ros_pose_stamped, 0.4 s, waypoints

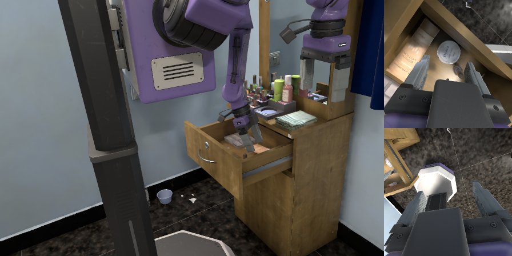R 366 -214 919, 0 0 -100, 0 -100 0, 94. L 393 144 605, 23 -29 -93, -79 -61 0, 71. Base. Camera -116 -764 1159, 26 87 -41, 94 -33 -9
right_pose: {position: {x: 0.3658, y: -0.2143, z: 0.9191}, orientation: {x: -1.000, y: 0.000, z: 0.000, w: 0.001}}
right_gripper: {position: 0.0940}
left_pose: {position: {x: 0.3925, y: 0.1437, z: 0.6049}, orientation: {x: 0.882, y: -0.433, z: 0.168, w: 0.080}}
left_gripper: {position: 0.0708}
base: {forward: 0.0000, left: 0.0000, turn_left: 0.000}

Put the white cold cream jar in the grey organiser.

right_pose: {position: {x: 0.3656, y: -0.2140, z: 0.9191}, orientation: {x: -1.000, y: 0.000, z: 0.000, w: 0.000}}
left_pose: {position: {x: 0.4040, y: 0.1244, z: 0.5398}, orientation: {x: 0.880, y: -0.443, z: 0.153, w: 0.079}}
base: {forward: -0.0001, left: 0.0000, turn_left: 0.000}
